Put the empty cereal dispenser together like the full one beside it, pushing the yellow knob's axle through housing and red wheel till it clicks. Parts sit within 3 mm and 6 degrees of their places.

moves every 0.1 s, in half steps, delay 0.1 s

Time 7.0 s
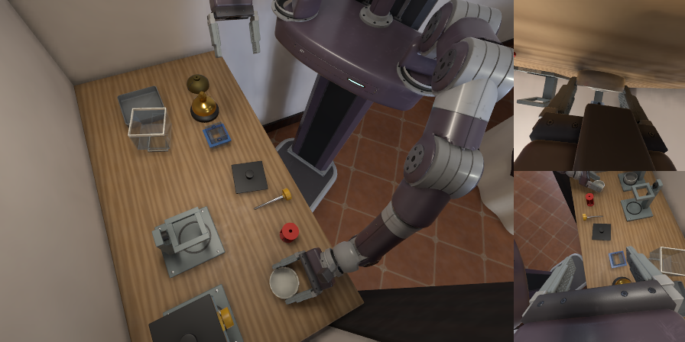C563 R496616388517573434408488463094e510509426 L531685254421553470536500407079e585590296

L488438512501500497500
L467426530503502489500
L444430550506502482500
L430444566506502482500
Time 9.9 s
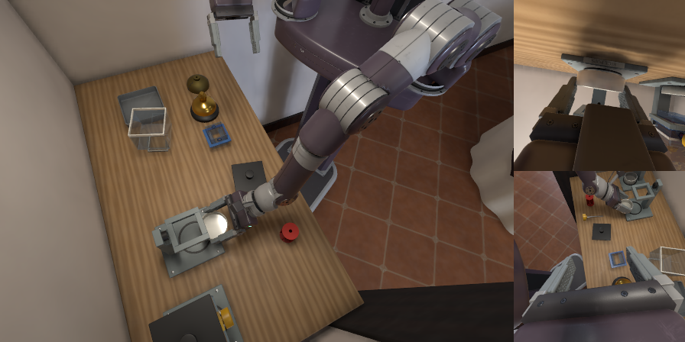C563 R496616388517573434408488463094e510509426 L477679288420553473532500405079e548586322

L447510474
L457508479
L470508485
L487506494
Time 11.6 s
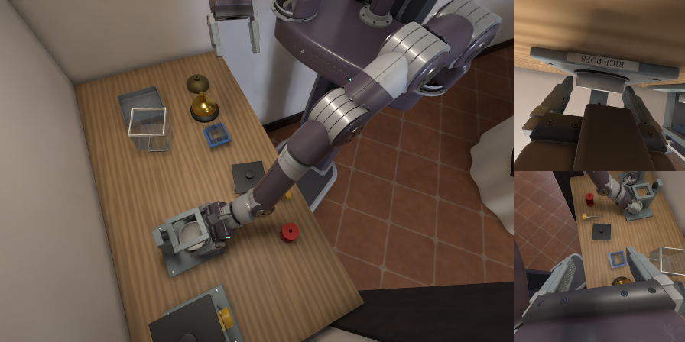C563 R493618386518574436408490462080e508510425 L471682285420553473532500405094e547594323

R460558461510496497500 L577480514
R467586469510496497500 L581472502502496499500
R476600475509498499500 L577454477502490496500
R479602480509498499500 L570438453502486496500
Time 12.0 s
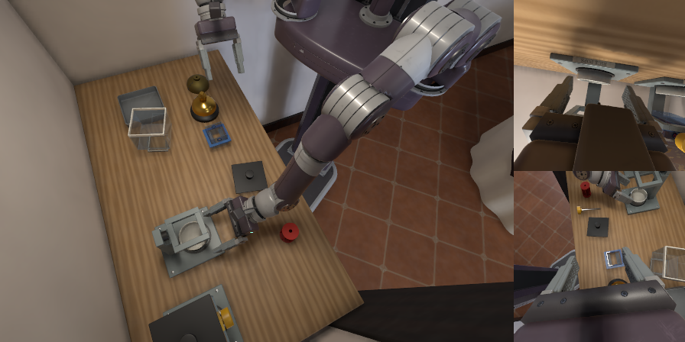C563 R486633379522578441409495459080e491522417 L485677284422555470536500407094e552581319

R480600482507498500500 L565426442502484496500
R479596480507498500500 L564424440502482496500
R479592480507500500500 L560422440501482495500
R479586480507500500500 L560426440503482493500
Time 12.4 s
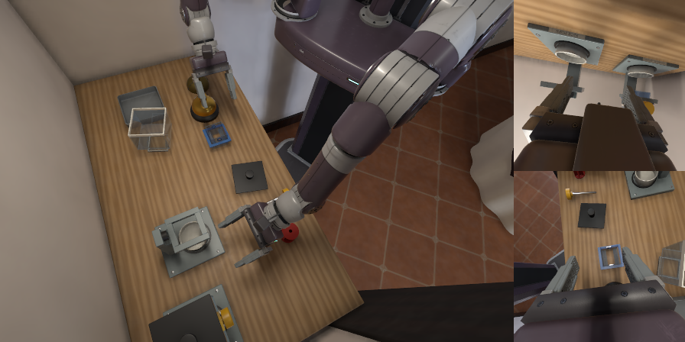C563 R481656374525580446410499457080e478540410 L500659270429558460549500413094e559564314

R480576482505500501500 L562440437504482495500
R481562484505500501500 L566458434504482495500
R489536490 L561480439502484496500
L550496451501488497500
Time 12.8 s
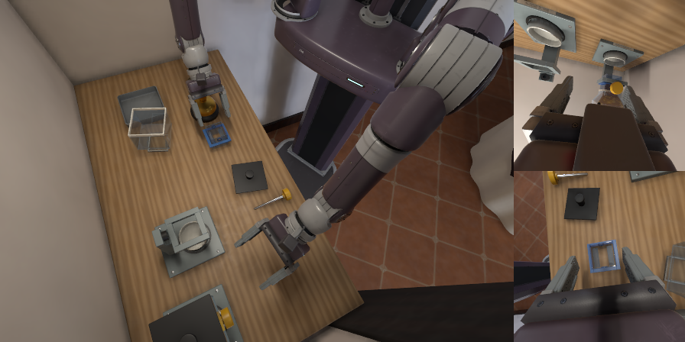C563 R478667371525582448410501457080e473552405 L511653259435561455558501418094e567555310

R501498502499500503500 L530500472
L513498490
hold
hold
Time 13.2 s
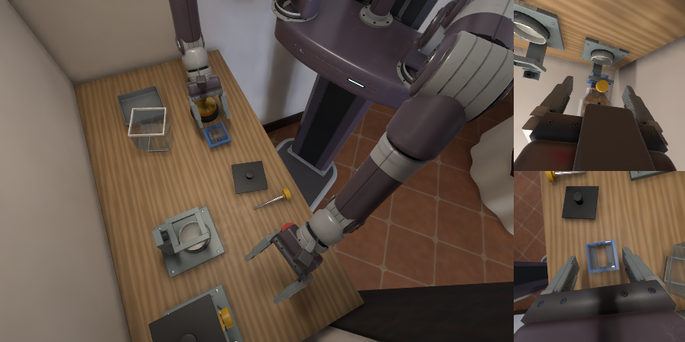C563 R477667371525582448410500457080e473552405 L515653255437561453560500420094e569555309

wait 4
R503498501
hold
R503496501
hold
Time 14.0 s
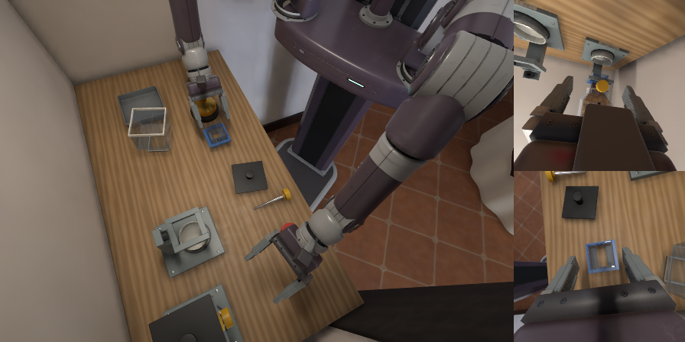C563 R478667371525582448410500457080e474552405 L515653255437561453560500420094e569555309

R503498501
hold
R505510497
R507530489500502500500
R508542483
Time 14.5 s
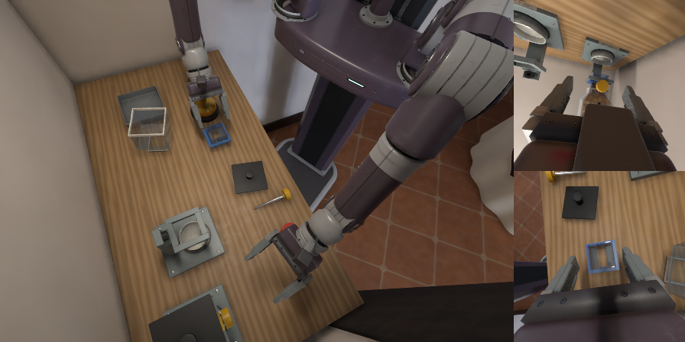C563 R478669370525582448410500457080e473555404 L515653255437561453560500420094e569555309

R510542485
R506530491
R503514498
hold
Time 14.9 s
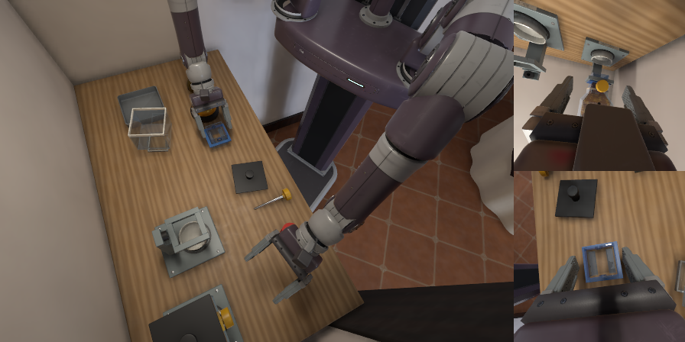C563 R479677367524582448409500458080e473561401 L515653255437561453560500420094e569555309

hold
R502498499500502500470
R502498499
hold
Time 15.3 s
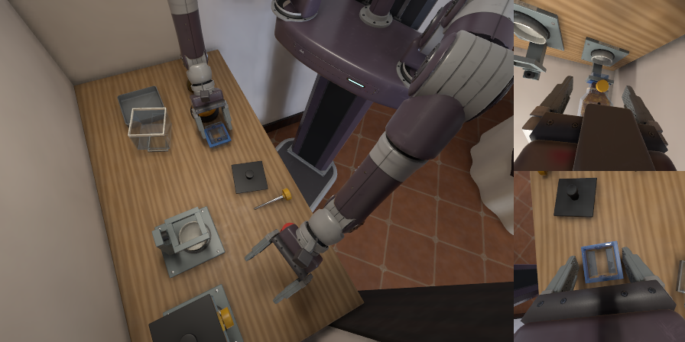C563 R479677367524582448409500458057e473561401 L515653255437561453560500420094e569555309

hold
hold
hold
R500468496500502500490
R499440487500506500500
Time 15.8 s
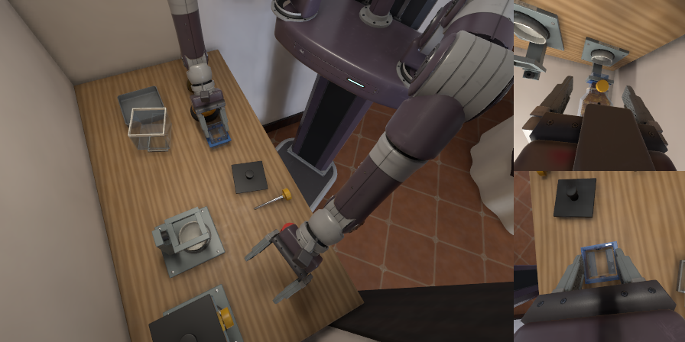C563 R479675367524582448409500459057e474559401 L515653255437561453560500420094e569555309

R499436463502518499500
R499448440503530498500
R496456428503536498500
R493458427502538499500
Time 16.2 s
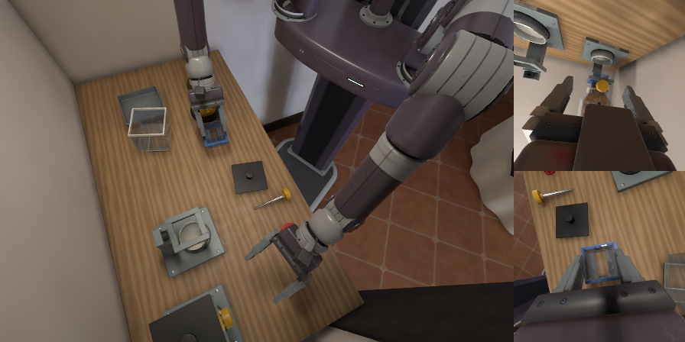C563 R478663356514583446403502477057e482548395 L515653255437561453560500420094e569555309

R492460430502538499500
R495458430502538499500
R495456430502538499500
R495454433502538499500
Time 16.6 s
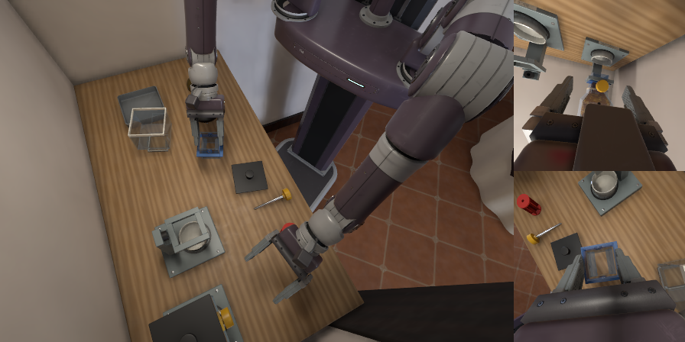C563 R477654340500584445400503505057e492540387 L515653255437561453560500420094e569555309

R496454435502538499500
R496452435501538497500
R497450437501536497500
R498452438502536499500
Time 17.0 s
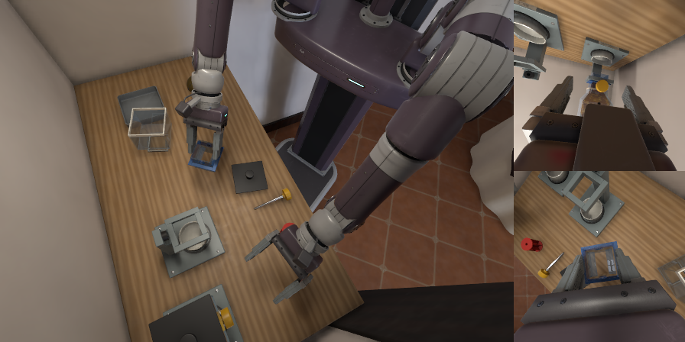C563 R476643324485584448407506535057e502534382 L515653255437561453560500420094e569555309

R498460438502536499500
R499468440501536497500
R497478441501534497500
R495486442501534497500
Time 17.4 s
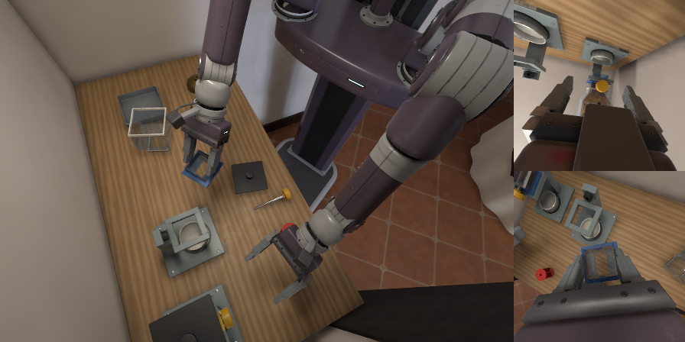C563 R475638313476585454418507556057e510535378 L515653255437561453560500420094e569555309

R494494443499534498500e519540474
R492500444499534498500e510536459
R491508442500532500500e506544456 Le499502498
R491514442500532500500
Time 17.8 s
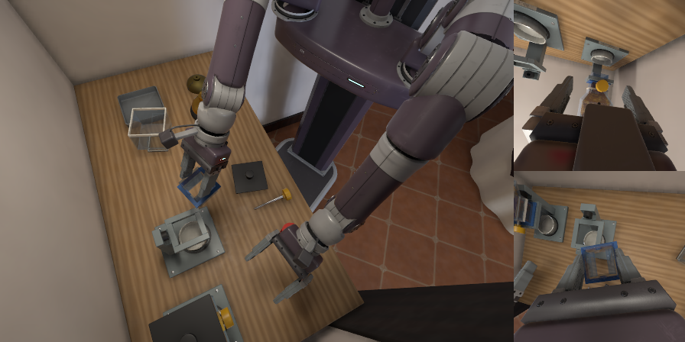C563 R474639298466586462436508577057e513543371 L515653255437561453560500420094e569555309

R492518444499530498500
R491520447499530498500
R492520456498524501500
R494516466498518501500
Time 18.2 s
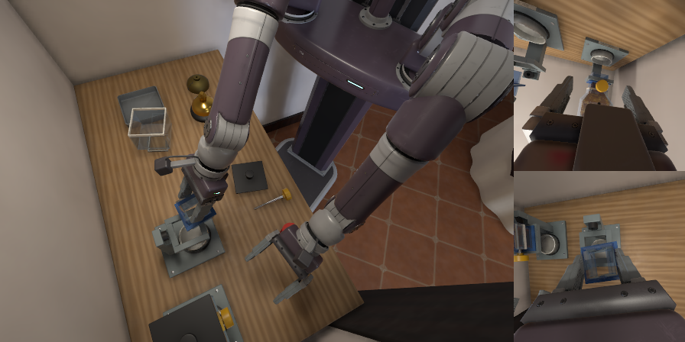C563 R472643288460587470453509588057e514555362 L515653255437561453560500420094e569555309

R496510481498512501500
R498506492500506500500
R499500498
hold
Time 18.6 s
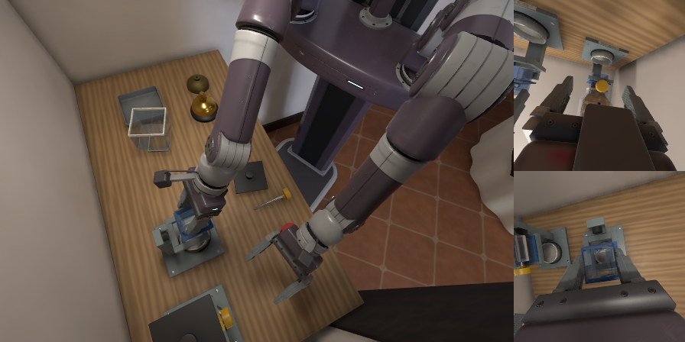C563 R472644285459587471457509590057e514559359 L515653255437561453560500420094e569555309

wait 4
R499498503
R498498504
hold
hold
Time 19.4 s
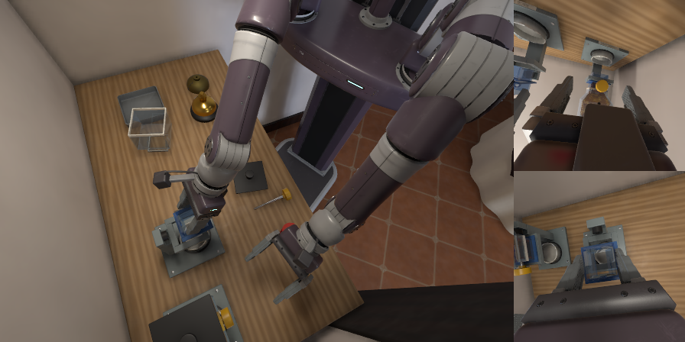C563 R471644285459587471457509590057e513559359 L515653255437561453560500420094e569555309

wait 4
R498498501
R495498499499502498500
R492500498
R490500499
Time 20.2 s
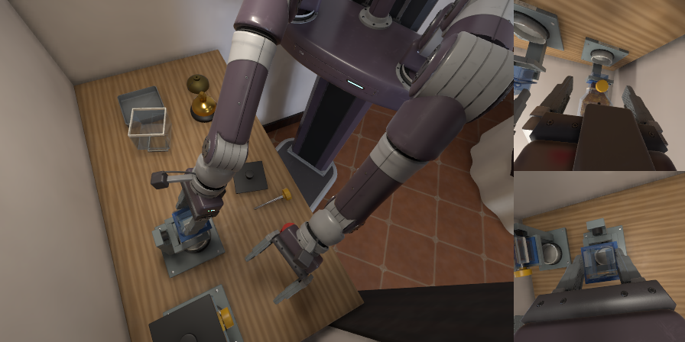C563 R470644285460587471458510590057e513560358 L515653255437561453560500420094e569555309

R490502499
R492500498
R493500497499500498500
R491500496
